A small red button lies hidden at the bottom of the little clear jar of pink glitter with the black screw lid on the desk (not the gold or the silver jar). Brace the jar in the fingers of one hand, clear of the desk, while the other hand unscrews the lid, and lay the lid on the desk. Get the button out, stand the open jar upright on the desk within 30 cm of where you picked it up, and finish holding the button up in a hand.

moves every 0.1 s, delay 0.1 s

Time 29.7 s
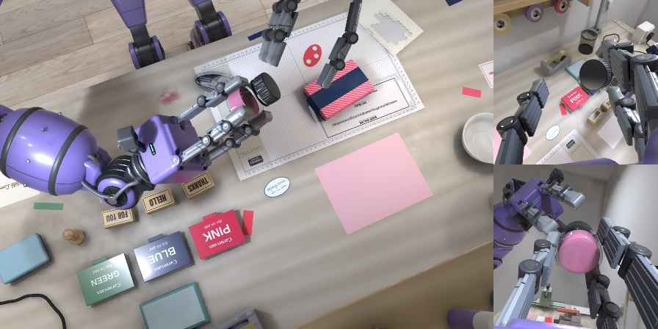C575 R496642312576444531538500407038e374661329 L516630321459546421409473532067e579651427

L503500498485537471500
L502500496483537473500
L502500495480536474500
L499500494477534475500
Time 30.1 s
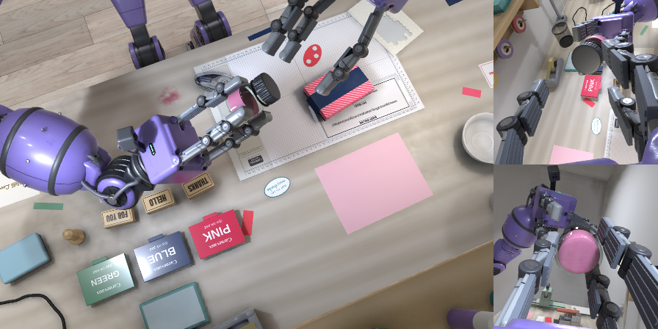C575 R496642312577444531538500407038e374661329 L517630320441552439439520576067e576654417

L497501493475533477500
L496501492474533478500
L496501492473533479497
L494500492472533481500
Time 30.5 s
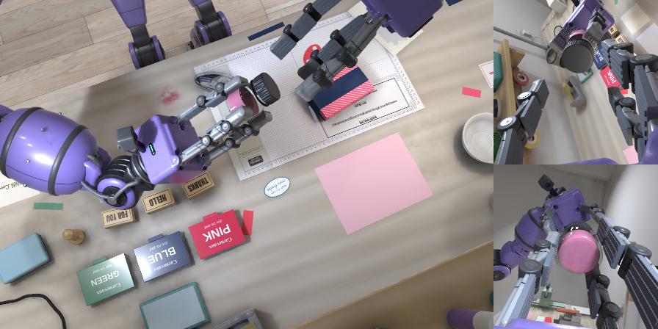C575 R496642312576444531538500407038e374661329 L517630318431555453497563578067e570656405

L493500493472532483495
L492501494472530485500
L491502495474528487500
L490504495478522489500
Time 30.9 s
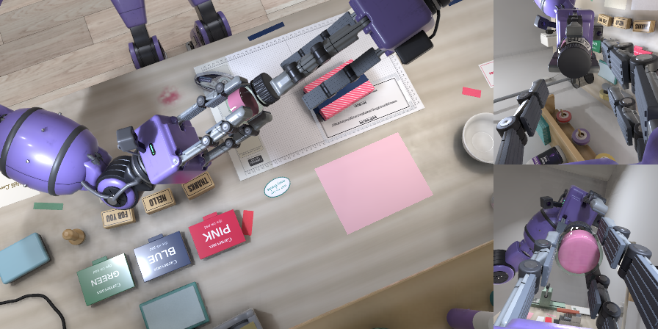C575 R496642312576444531538500407038e374661329 L514630315425556464545582534067e563656395

L489505495482516492500
L490504496486511495489
L493503497491507496466
L496502499495503498500
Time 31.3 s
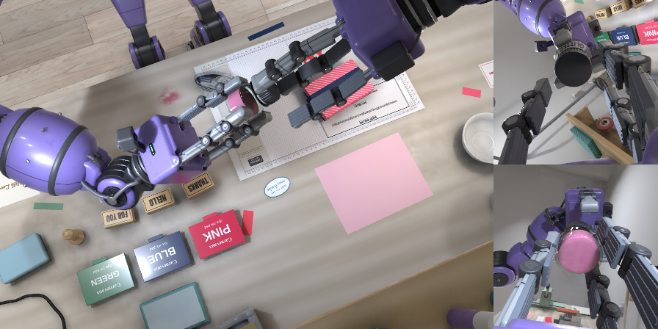C575 R496642312576444531538500407038e374661329 L509632312423556469560580496054e560657391

hold
hold
hold
hold
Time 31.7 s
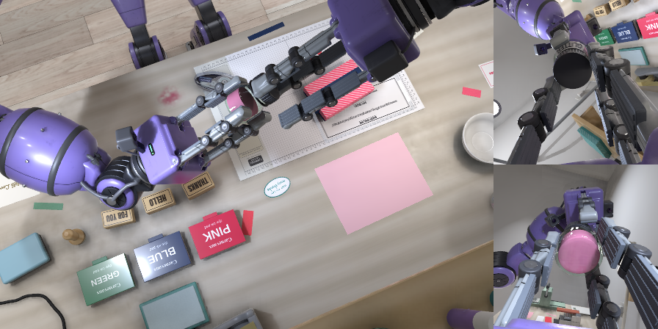C575 R496642312576444532538499407038e374660329 L508632312424557469562578491037e559658390

L500501500506495503500
L500502500513490506500
L501503500521484509500
L502503500528479512500
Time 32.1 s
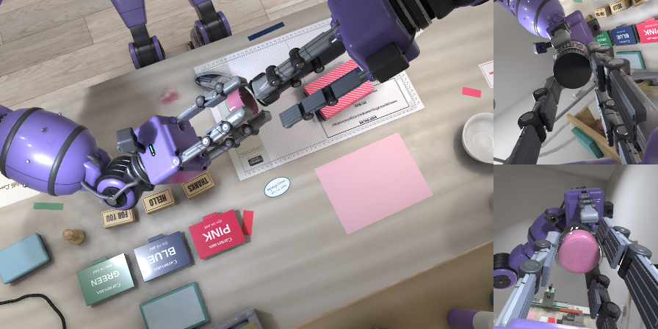C575 R496642312576444532539502408038e374660329 L509633312424557469560580501037e560658391

L502504501534475515500
L502504503538472516500
L501504504538471516500
L501504504538471516500
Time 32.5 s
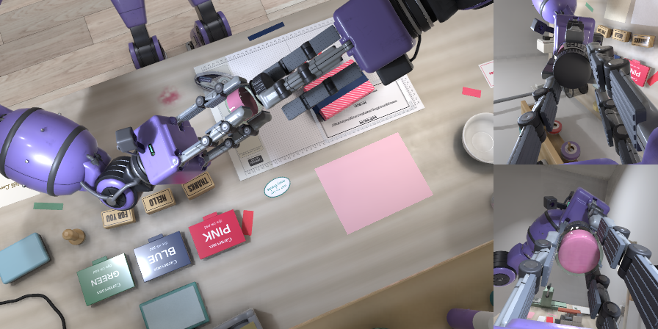C575 R496642312576444532538500408038e374660329 L510634313424557469533575557037e562657394

L500503504538472516500
L499502505537472515500
L498501506537471515500
L498501506538471515500
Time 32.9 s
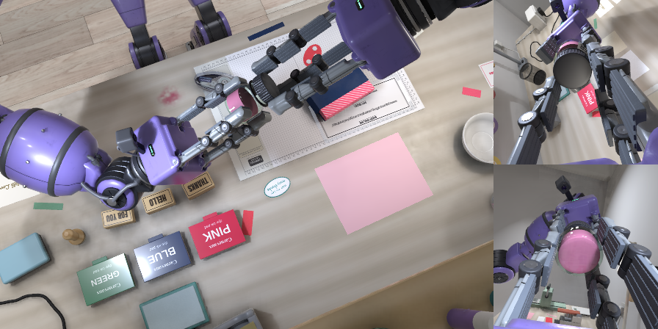C575 R495642311576443532538499408038e375661329 L510636315423557469485531594037e565655398

L498500505538471515500
L497499504538471515500
L497498504538471515500
L496497504538471515500
